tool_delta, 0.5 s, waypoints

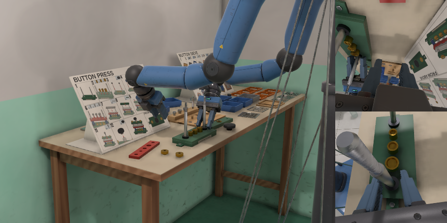R 148 461 1596, -27 77 -58, -91 0 42, 35. L -28 400 1536, 37 76 53, -82 0 58, 35. Base. Camera 502, 0 25 97, 100 0 0

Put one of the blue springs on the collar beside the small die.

R498496447500500500500 L475499524500501500508
